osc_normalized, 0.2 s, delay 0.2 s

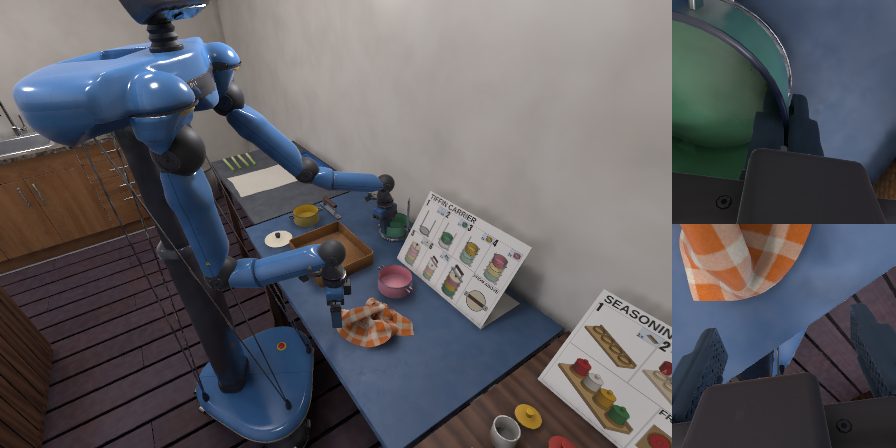R 399 -230 942, 0 0 -100, 0 -100 0, 94. L 611 272 866, 1 -2 -100, -81 -59 0, 7. Base. Camera 438 -943 1749, -3 82 -57, 100 -1 -6

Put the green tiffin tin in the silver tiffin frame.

[0.000, 0.000, 0.000, 0.000, 0.000, 0.000, -1.00, -0.001, -0.001, -0.016, 0.000, 0.000, 0.000, 1.00, 0.000, 0.000, 0.000]
